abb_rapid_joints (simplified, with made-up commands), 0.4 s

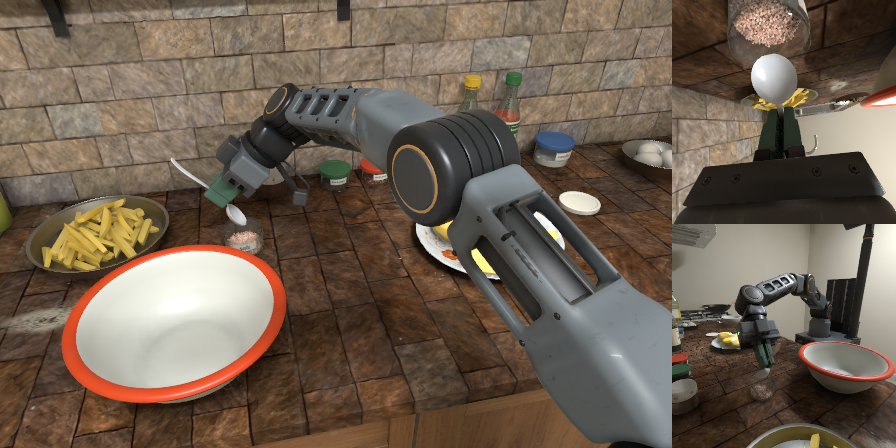R joints -20 58 49 47 59 -83, 661 337 110, 11 70 -71, -99 14 -1, 5. Torso joints 502. Camera -62 287 526, 81 -16 -57, -21 -98 -1
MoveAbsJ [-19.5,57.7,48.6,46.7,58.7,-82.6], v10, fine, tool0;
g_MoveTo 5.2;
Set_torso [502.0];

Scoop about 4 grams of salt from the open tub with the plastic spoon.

MoveAbsJ [-18.9,57.3,51.3,52.0,57.6,-87.1], v60, fine, tool0;
g_MoveTo 0.2;
